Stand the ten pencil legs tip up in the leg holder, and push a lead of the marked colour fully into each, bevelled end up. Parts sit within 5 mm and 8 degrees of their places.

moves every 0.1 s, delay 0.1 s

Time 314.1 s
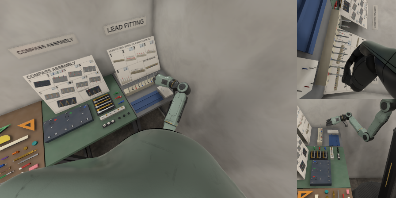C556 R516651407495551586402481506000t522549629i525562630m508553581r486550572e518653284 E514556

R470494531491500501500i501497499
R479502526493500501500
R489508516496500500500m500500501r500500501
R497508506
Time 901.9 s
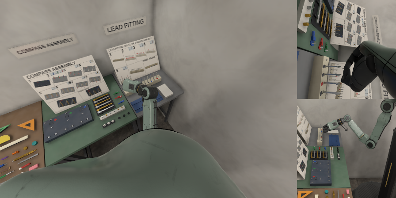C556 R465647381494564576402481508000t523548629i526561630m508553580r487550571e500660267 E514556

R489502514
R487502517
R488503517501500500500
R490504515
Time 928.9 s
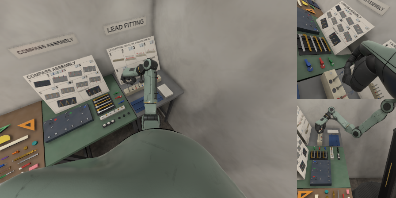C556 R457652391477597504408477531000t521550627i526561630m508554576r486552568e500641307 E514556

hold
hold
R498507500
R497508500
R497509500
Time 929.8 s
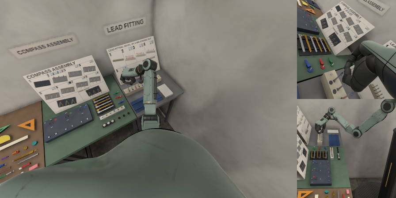C556 R456652390477597504408476531000t521550627i526561630m508554576r486552567e499642307 E514556

hold
hold
hold
R500509502
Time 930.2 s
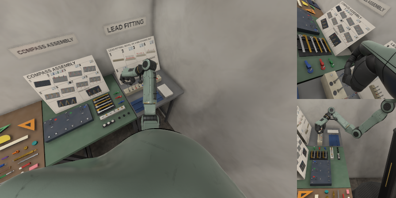C556 R455652390477597504408477530000t521550627i526561630m508554576r486552567e499642307 E514556

R501509502
R502509502
R502509503
hold
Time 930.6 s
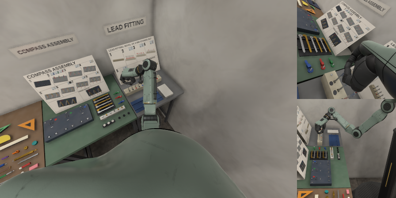C556 R456652390477597504408477530000t521550627i526561629m508554576r486552567e499642307 E514556

R501509502
R502509503
hold
hold
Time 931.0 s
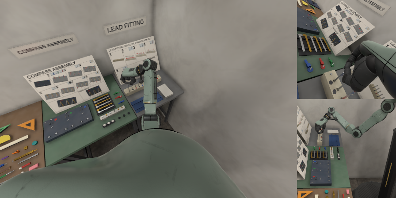C556 R456652391477597504408477530000t521550627i526561629m508554576r486552567e500642307 E514556

hold
hold
hold
hold
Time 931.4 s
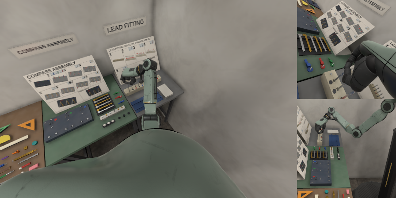C556 R456652391477597504408477530000t521550627i526561629m508554576r486552567e500642307 E514556

hold
R500510502
R501510503
hold
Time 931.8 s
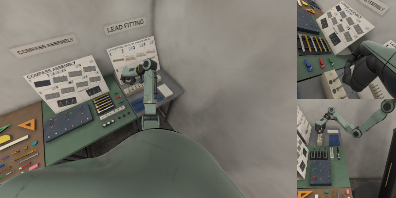C556 R456652391477597504408476530000t521550627i526561629m508554576r486552567e500642307 E514556

R501511503
hold
hold
hold
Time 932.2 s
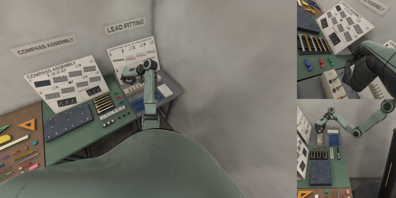C556 R457652391477597505408476530000t521550627i526561629m508554576r486552567e500641308 E514556

hold
hold
hold
hold
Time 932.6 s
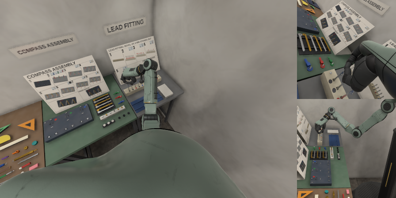C556 R457652391477597505408476530000t521550627i526561629m508554576r486552567e500641308 E514556

hold
hold
R499511503
hold
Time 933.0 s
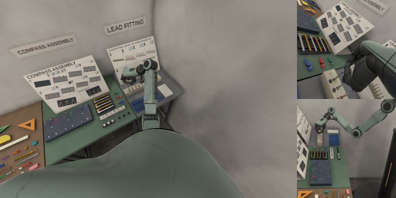C556 R457652391477597504408476530000t521550627i526561629m508554576r486552567e500641308 E514556

hold
hold
hold
hold
hold
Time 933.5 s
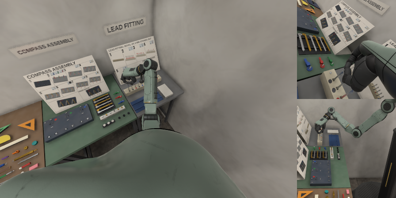C556 R457652392477597504408476530000t521550627i526561629m508554576r486552567e500641308 E514556

hold
hold
hold
R499511501
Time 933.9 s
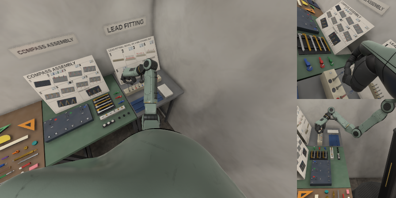C556 R457652392477597504408476530000t521550627i526561629m508554576r486552567e500641308 E514556

R499512501
R499512501
R499512501
hold
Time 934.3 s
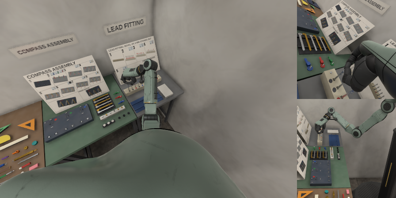C556 R457653391477597504408476530000t521550627i526561629m508554576r486552567e500642308 E514556

hold
hold
R499509501
hold
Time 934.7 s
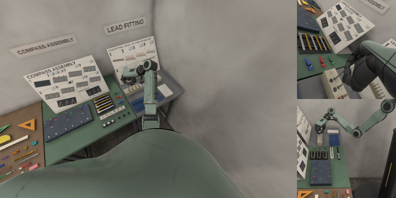C556 R457654391477597504408477530000t521550627i526561629m508554576r486552567e500642307 E514556

hold
R499509501
R499511501
R499512500
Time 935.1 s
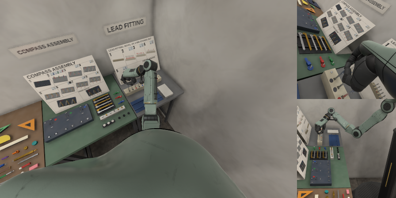C556 R457654391477597504408477530000t521550627i526561629m508554576r486552567e500642307 E514556

hold
R499513500
hold
hold
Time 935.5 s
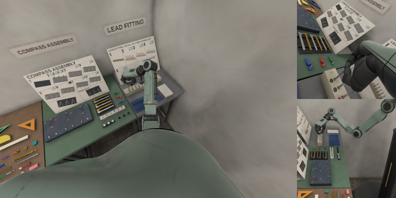C556 R457654391477597505408476530000t521550627i526561629m508554576r486552567e500642307 E514556

R498510500
R497506499
R496505499
R496504499
R496504499
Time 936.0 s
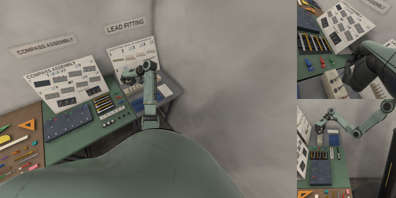C556 R456654390477597504408477531000t521550627i526561630m508554576r486552567e500642306 E514556

R497505499
R499507500
R500508500
R500510500
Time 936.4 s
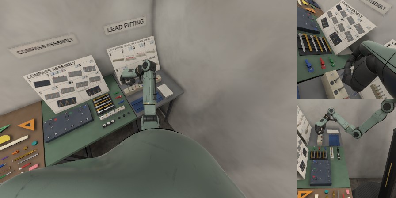C556 R455654390477597504408477530000t521550627i526561630m508554576r486552567e499642306 E514556

R500511500
R500512500
hold
R500513500
hold
R501513501
R502513501
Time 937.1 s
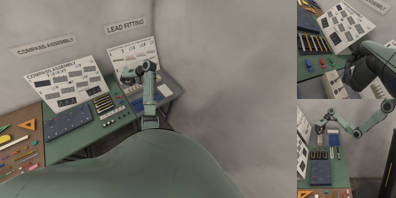C556 R455654390477597505408476530000t521550627i526561629m508554576r486552567e499642306 E514556

R502513501
R502513502
R502513502
R502513501
